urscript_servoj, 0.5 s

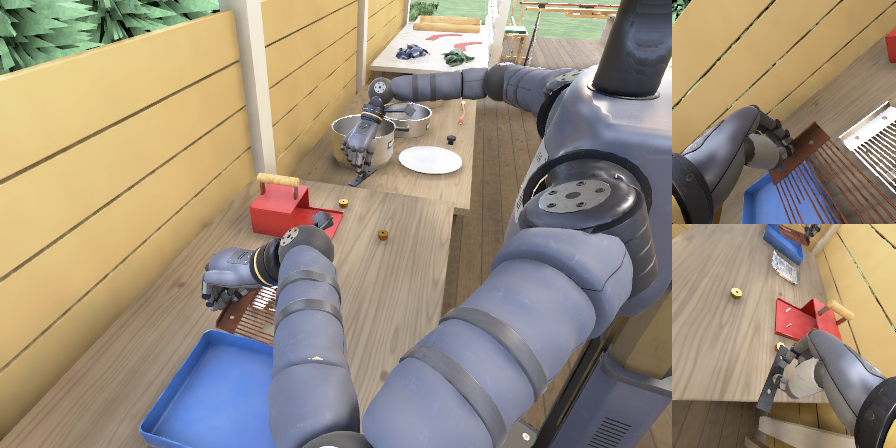R joints 68 64 -77 80 117 -68 -73, 529 -348 81, 0 0 -100, 20 98 0, 4, tips 15 33 124, 16 59 126, 7 45 63, -10 43 56, -22 42 51. L joints 62 67 -77 128 22 -64 75, 529 247 131, 30 0 -96, -96 0 -30, 0, tips 17 -42 123, 22 -54 125, 5 -52 124, -12 -48 121, -27 -51 110. Torso joints 736. Base. Camera 157 630 628, 35 -74 -57, -91 -42 0
servoj([1.1942, 1.1201, -1.3410, 1.3913, 2.0496, -1.1867, -1.2725]) # right
rq_move(245) # right
set_thumb([0.015, 0.033, 0.124]) # right
set_index([0.016, 0.059, 0.126]) # right
set_middle([0.007, 0.045, 0.063]) # right
set_ring([-0.010, 0.043, 0.056]) # right
set_little([-0.022, 0.042, 0.051]) # right
servoj([1.0871, 1.1694, -1.3509, 2.2376, 0.3812, -1.1210, 1.3097]) # left
rq_move(255) # left
set_thumb([0.017, -0.042, 0.123]) # left
set_index([0.022, -0.054, 0.125]) # left
set_middle([0.005, -0.052, 0.124]) # left
set_ring([-0.012, -0.048, 0.121]) # left
set_little([-0.027, -0.051, 0.110]) # left
set_torso([0.736])
set_base([0.000, 0.000, 0.0000])

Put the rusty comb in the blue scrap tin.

servoj([1.1942, 1.1199, -1.3411, 1.3900, 2.0494, -1.1870, -1.2735]) # right
rq_move(255) # right
set_thumb([0.016, 0.045, 0.121]) # right
set_index([0.018, 0.048, 0.122]) # right
set_middle([0.006, 0.044, 0.063]) # right
set_little([-0.021, 0.041, 0.051]) # right
servoj([1.0597, 1.4279, -1.3227, 2.1419, 0.5453, -0.7966, 1.1280]) # left
rq_move(254) # left
set_thumb([0.014, -0.072, 0.107]) # left
set_index([0.019, -0.035, 0.116]) # left
set_middle([0.005, -0.047, 0.122]) # left
set_ring([-0.011, -0.045, 0.119]) # left
set_base([0.000, 0.000, -0.0001])
